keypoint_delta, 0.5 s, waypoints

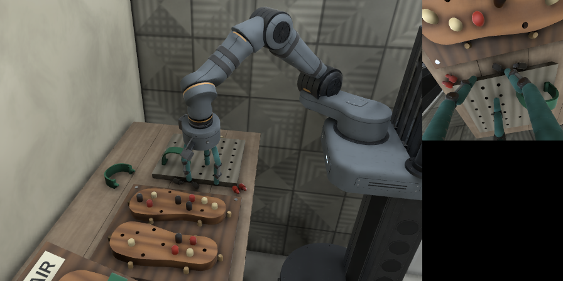R -22 628 809, 3 98 18, -94 9 -32, 79. Camera 648, 0 54 84, 100 0 0

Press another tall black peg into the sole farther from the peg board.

R504508525511499503491500496
